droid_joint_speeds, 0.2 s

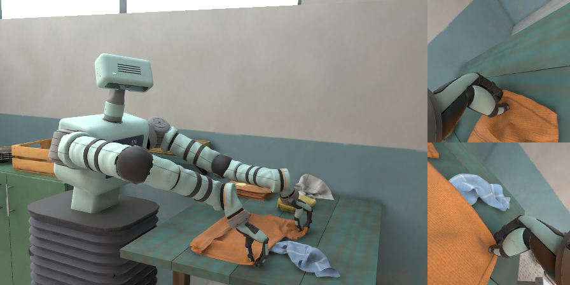R joints 97 42 -98 84 71 -62 100, 633 -90 814, 0 0 -100, 100 0 0, 4, tips 12 29 105, 18 46 106, 3 46 106. L joints 72 26 -38 54 50 -106 111, 700 222 813, 0 0 -100, -67 -74 0, 9, tips 13 -28 104, 18 -48 105, 4 -50 105. Torso joints 182. Base. Camera 944 -1110 1324, -40 90 -16, 91 41 3

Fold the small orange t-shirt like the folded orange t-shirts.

[0.00, 0.02, 0.00, 0.06, -0.02, -0.03, 0.05, 1.00, 0.004, -0.013, 0.001, 0.000, -0.014, -0.001, 0.000, -0.018, -0.001, -0.02, 0.00, 0.02, 0.06, 0.01, -0.06, 0.04, 0.99, 0.000, -0.014, 0.000, 0.000, 0.014, 0.001, 0.000, 0.012, 0.000, 0.000, 0.000, 0.000, 0.00]
